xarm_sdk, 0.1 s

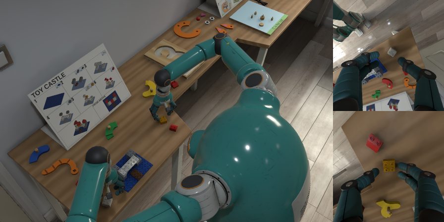R 429 -190 50, -1 1 -100, 61 79 0, 41, tips 0 -29 145, 12 28 147, -12 28 147. L 369 278 147, 0 -1 -100, 65 76 -1, 41, tips 0 30 145, 12 -28 146, -12 -28 146. Base. Camera -56 599 1195, 32 -55 -77, -86 -52 1
right.set_servo_cartesian([428.9, -190.1, 50.2, -180.0, -0.6, 142.1])
right.set_gripper_position(274)
right.move_thumb(0.0, -29.5, 145.2)
right.move_index(11.5, 28.3, 146.7)
right.move_middle(-11.5, 28.2, 146.7)
left.set_servo_cartesian([369.0, 278.4, 146.7, -179.6, 0.4, 139.6])
left.set_gripper_position(273)
left.move_thumb(0.0, 29.6, 145.1)
left.move_index(11.5, -28.1, 146.5)
left.move_middle(-11.5, -28.0, 146.4)
base.move(0.0, 0.0, 0.0)

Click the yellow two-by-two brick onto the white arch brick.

right.set_servo_cartesian([429.2, -190.2, 50.3, -179.9, -0.5, 142.1])
right.move_thumb(0.0, -30.3, 145.2)
right.move_index(11.5, 28.7, 146.8)
right.move_middle(-11.5, 28.6, 146.8)
left.set_servo_cartesian([366.3, 287.7, 135.3, -179.7, 0.3, 138.7])
left.set_gripper_position(272)
left.move_thumb(0.0, 30.0, 145.1)
left.move_index(11.5, -28.2, 146.4)
left.move_middle(-11.5, -28.1, 146.3)
base.move(0.0, -0.2, 0.0)
